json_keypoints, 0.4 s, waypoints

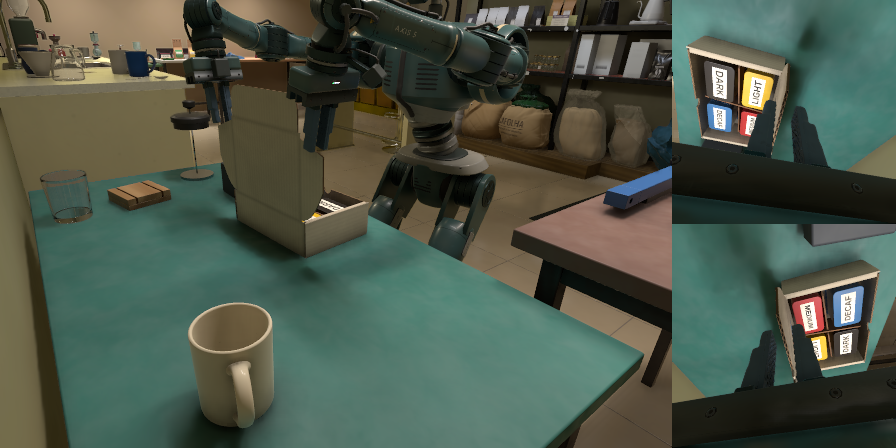R 616 -128 236, 1 21 -98, -100 4 0, 19. L 625 193 236, 0 -21 -98, 100 1 0, 18. Base. Camera 1094 720 397, -64 -65 -40, -72 70 2
{"right": {"points": [615.6, -152.7, 353.2, 635.7, -128.7, 235.8, 597.2, -127.2, 235.8]}, "left": {"points": [625.8, 217.5, 353.7, 644.6, 193.1, 236.2, 606.4, 192.7, 236.3]}, "base": [0.0, 0.0, 0.000]}

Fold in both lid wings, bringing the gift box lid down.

{"right": {"points": [615.9, -149.3, 330.8, 635.8, -125.4, 213.3, 597.3, -124.0, 213.4]}, "left": {"points": [625.1, 211.7, 330.9, 643.8, 187.3, 213.4, 605.7, 186.9, 213.5]}, "base": [0.5, 0.2, 0.000]}
